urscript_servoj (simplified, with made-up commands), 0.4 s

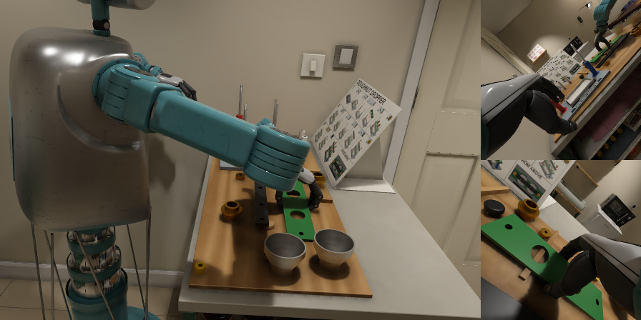R joints 81 60 -95 124 34 -82 104, 474 -286 28, 3 5 -100, 85 -52 0, 66, tips 15 6 124, 21 87 125, 4 87 125. L joints 3 29 32 134 81 -86 -28, 389 282 142, 30 -30 -90, -64 64 -43, 54, tips 15 -12 125, 21 -81 126, 4 -82 125. Torso joints 299. Base. Camera -124 -943 532, 49 77 -41, 86 -51 7
right: servoj([1.4055, 1.0555, -1.6511, 2.1588, 0.5986, -1.4377, 1.8172])
right: rq_move(80)
right: set_thumb([0.015, 0.006, 0.124])
right: set_index([0.021, 0.087, 0.125])
right: set_middle([0.004, 0.087, 0.125])
left: servoj([0.0581, 0.5109, 0.5568, 2.3399, 1.4137, -1.4955, -0.4837])
left: rq_move(111)
left: set_thumb([0.015, -0.012, 0.125])
left: set_index([0.021, -0.081, 0.126])
left: set_middle([0.004, -0.082, 0.125])
set_torso([0.299])
set_base([0.000, 0.000, 0.0000])

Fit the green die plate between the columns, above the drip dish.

right: rq_move(128)
right: set_thumb([0.017, 0.042, 0.118])
right: set_index([0.021, 0.065, 0.123])
right: set_middle([0.004, 0.074, 0.123])
left: rq_move(110)
left: set_thumb([0.016, -0.012, 0.125])
set_base([0.000, 0.000, -0.0001])
